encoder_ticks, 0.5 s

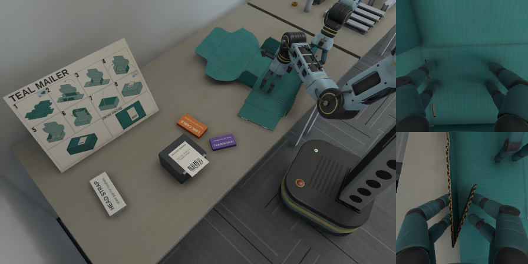R joints 69 53 -114 117 55 -35 75, 351 -98 797, 12 43 -90, 99 0 13, 26, tips 19 -21 131, 19 21 131, -19 18 130, -19 -21 131. L joints 20 9 -45 87 13 -88 134, 452 57 770, 19 0 -98, 1 -100 0, 81, tips 19 48 131, 19 -49 131, -19 -49 131, -19 49 131. Torso joints 745. Base. Camera 221 946 1619, 33 -48 -81, -83 -56 -1
2828,2646,746,3378,2672,1648,2905,26,19,-21,131,19,21,131,-19,18,130,-19,-21,131,2277,2153,1539,3044,2197,1048,3573,81,19,48,131,19,-49,131,-19,-49,131,-19,49,131,745,0,0,2048

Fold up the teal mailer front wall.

2829,2646,745,3377,2675,1649,2902,31,19,-22,131,19,26,133,-19,22,131,-19,-22,131,2271,2155,1536,3036,2193,1065,3574,81,19,49,131,19,-49,131,-19,-34,132,-19,39,132,744,0,0,2048
